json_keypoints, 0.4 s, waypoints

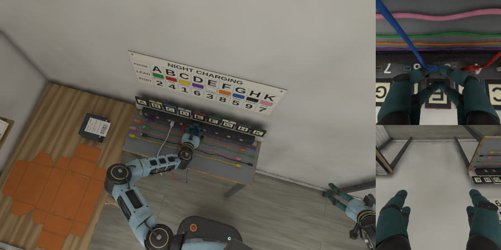R 389 -350 1229, 57 0 -82, 0 100 0, 112, tips 19 -66 131, 19 66 131, -19 66 131, -19 -66 131. L 591 247 910, 87 -3 -49, 4 100 0, 10, tips 19 8 127, 19 -19 132, -19 -4 130, -19 7 130. Base. Camera 149 156 2227, 32 9 -94, 27 -96 0
{"right": {"points": [320.9, -350.1, 1327.8, 389.4, -415.9, 1229.2, 389.5, -284.2, 1229.4], "thumb": [18.6, -65.9, 131.1], "index": [18.6, 65.8, 131.2], "middle": [-18.6, 65.8, 131.2], "ring": [-18.6, -65.8, 131.2]}, "left": {"points": [486.0, 250.5, 968.6, 591.1, 261.6, 909.9, 590.0, 231.4, 909.9], "thumb": [19.3, 7.5, 127.4], "index": [18.6, -18.8, 132.0], "middle": [-18.6, -4.1, 130.1], "ring": [-18.6, 6.7, 130.1]}, "base": [0.0, 0.0, 0.000]}

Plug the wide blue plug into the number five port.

{"right": {"points": [322.1, -349.6, 1327.6, 390.6, -415.4, 1229.0, 390.6, -283.7, 1229.1], "thumb": [18.6, -65.8, 131.2], "index": [18.6, 65.7, 131.2], "middle": [-18.6, 65.7, 131.2], "ring": [-18.6, -65.7, 131.2]}, "left": {"points": [490.5, 248.2, 972.1, 593.0, 257.6, 909.5, 592.8, 237.6, 909.5], "thumb": [18.8, 6.7, 128.5], "index": [18.6, -10.3, 128.9], "middle": [-18.6, 1.1, 127.7], "ring": [-18.6, 1.6, 127.7]}}
